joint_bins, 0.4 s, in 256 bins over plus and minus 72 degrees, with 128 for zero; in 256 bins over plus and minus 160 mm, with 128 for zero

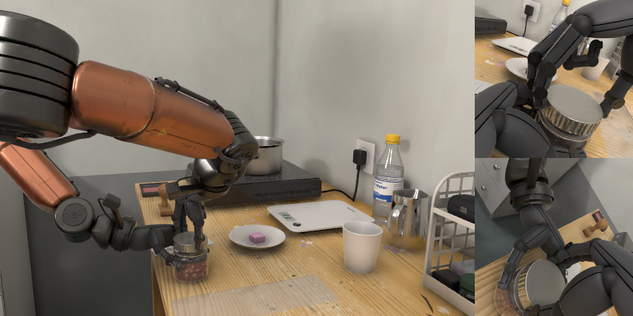R joints 87 67 70 84 -45 60 -81, 402 -454 71, 0 0 -100, 51 86 0, 53, tips 12 8 105, 21 73 106, 6 74 105, -8 37 47. L joints -29 109 31 55 -19 -31 36, 404 -453 33, -16 -91 -38, -99 17 -1, 54, tips 14 -6 104, 19 -72 106, 4 -73 105, -10 -72 102. Torso joints 105. Camera -155 -835 362, 87 45 -21, 46 -89 1

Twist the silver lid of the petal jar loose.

134 122 124 141 128 105 149 231 128 113 127 128 140 128 128 139 128 128 127 131 128 128 128 127 128 128 128 123 128 128 128 128 128 128 128 128 128 128 128 128 128
